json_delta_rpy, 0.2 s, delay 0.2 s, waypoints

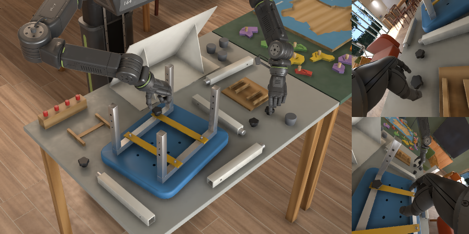R 484 -232 181, -1 0 -100, 31 95 0, 31, tips 12 9 105, 13 70 106, 5 36 62, -8 34 55, -18 33 50. L 632 171 38, 0 0 -100, -63 78 0, 35, tips 13 -6 105, 13 -71 106, 5 -36 62, -8 -34 55, -18 -33 50. Base. Camera 1412 -1036 1203, -55 52 -66, 68 73 1

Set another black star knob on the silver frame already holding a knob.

{"right": {"position": {"x": -0.3, "y": -1.0, "z": 0.1}, "thumb": {"thumb_x": 0.2, "thumb_y": -0.7, "thumb_z": 0.3}, "index": {"index_x": -0.3, "index_y": 0.6, "index_z": 0.0}, "middle": {"middle_x": 0.0, "middle_y": 0.0, "middle_z": 0.1}, "ring": {"ring_x": 0.0, "ring_y": 0.0, "ring_z": 0.1}, "little": {"little_x": 0.2, "little_y": 0.0, "little_z": 0.1}}, "left": {"position": {"x": -0.3, "y": -0.6, "z": -14.8}, "rotation": {"roll": 0.0, "pitch": -0.2, "yaw": 0.5}, "grip": 0.34, "thumb": {"thumb_x": 0.0, "thumb_y": -4.7, "thumb_z": 0.0}, "index": {"index_x": 0.0, "index_y": 7.3, "index_z": 0.0}, "middle": {"middle_x": 0.0, "middle_y": -0.3, "middle_z": -0.5}, "ring": {"ring_x": 0.0, "ring_y": -0.8, "ring_z": -0.5}, "little": {"little_x": 0.3, "little_y": -0.1, "little_z": -0.7}}, "base": {"forward": -0.1, "left": 0.1, "turn_left": 0.0}}
